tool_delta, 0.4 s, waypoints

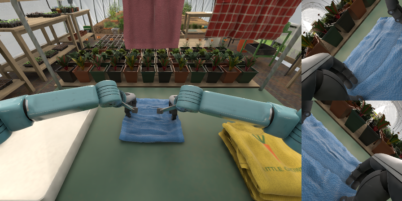R 99 426 407, 0 100 7, 1 -7 100, 26, tips 15 26 124, 21 67 126, 4 68 125. L -92 427 424, 0 100 6, -24 6 -97, 26, tips 15 -27 124, 21 -67 125, 4 -68 125. Base. Head 0 40. Camera 448, 0 64 77, 100 0 0

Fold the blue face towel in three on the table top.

R500501502507500500501t500500500i500500500m500499500 L499500502495501500501t499501500i500500500m500500500
